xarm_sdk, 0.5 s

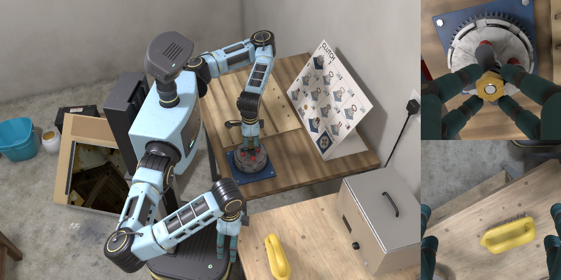R 340 -360 252, 0 0 -100, 0 100 0, 112, tips 19 -66 131, 19 66 131, -19 66 131, -19 -66 131. L 304 88 135, 0 -1 -100, -27 96 -1, 16, tips 18 16 131, 19 -15 131, -19 -16 131, -19 16 131. Base. Camera 510 -888 1335, -23 61 -76, 96 26 -8
right.set_servo_cartesian([339.8, -360.1, 251.7, 179.8, 0.0, 179.9])
right.set_gripper_position(850)
right.move_thumb(18.6, -65.9, 131.1)
right.move_index(18.6, 65.8, 131.2)
right.move_middle(-18.6, 65.8, 131.2)
right.move_ring(-18.6, -65.8, 131.2)
left.set_servo_cartesian([303.8, 87.5, 135.1, -179.7, -0.2, -164.5])
left.set_gripper_position(118)
left.move_thumb(18.4, 16.3, 131.2)
left.move_index(18.6, -15.4, 130.8)
left.move_middle(-18.6, -15.5, 131.0)
left.move_ring(-18.6, 15.7, 130.8)
base.move(0.0, 0.0, 0.0)

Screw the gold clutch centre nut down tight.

right.set_servo_cartesian([339.9, -360.2, 251.6, 179.9, 0.1, 179.9])
right.move_thumb(18.6, -65.8, 131.2)
right.move_index(18.6, 65.7, 131.2)
right.move_middle(-18.6, 65.7, 131.2)
right.move_ring(-18.6, -65.7, 131.2)
left.set_servo_cartesian([303.8, 87.6, 134.5, -179.9, 0.0, -97.6])
left.set_gripper_position(140)
left.move_thumb(18.1, 17.4, 131.5)
left.move_index(18.6, -17.3, 131.5)
left.move_middle(-18.6, -17.5, 131.4)
left.move_ring(-18.6, 17.5, 130.9)
base.move(0.1, 0.0, 0.0)
